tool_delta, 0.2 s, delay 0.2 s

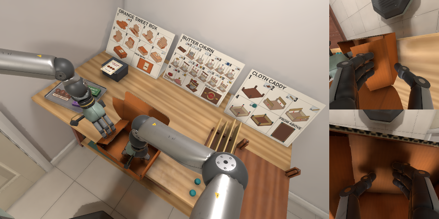R 19 807 318, 0 100 9, -94 -3 34, 37, tips 0 -28 144, 23 28 146, 0 27 146, -23 27 147. L -129 721 394, 43 87 -23, -57 46 68, 47, tips 0 33 145, 23 -32 147, 0 -32 146, -23 -30 146. Base. Camera 828, 15 79 59, 98 -19 0

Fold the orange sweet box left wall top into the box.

R502498509500500500502t500499501i500500501m500500500r500500500 L501494526492505471501t500499500i500500500m500501500r500495501 B500500500
